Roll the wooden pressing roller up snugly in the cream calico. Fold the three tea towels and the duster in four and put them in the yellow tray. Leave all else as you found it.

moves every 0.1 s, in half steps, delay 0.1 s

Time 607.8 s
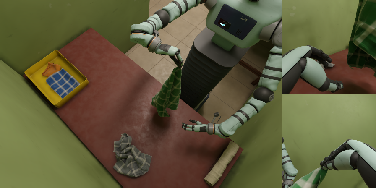C566 R543645347554577465564436458000t512537605i519537604m505545608e530659429 L572741310445564554583532546050t513492604i518429605m503430605e672704340

L471498507528484495500
L471498509526484496500
L471498511526484496500e480494500
L472498513526484496500e480494500
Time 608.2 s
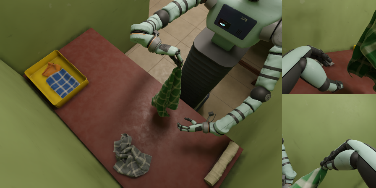C566 R543645347554577465564436458000t512537605i519537604m505545608e530659429 L566741312440554560577517561050t513492604i518429605m503430605e667704341

L474498513524484496500e480496501
L476498512522486498500e480496501
L483498509516490499500e484498503
L489496508510494498500e488500502
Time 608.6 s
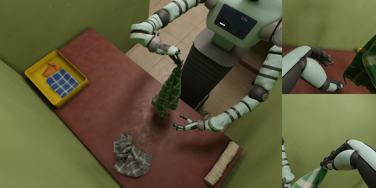C566 R543645347554577465564436458000t512537605i519537604m505545608e530659429 L559741314435544562570503571050t513492604i518429605m503430605e664703341

L495496505
L500496502502500500500
hold
hold
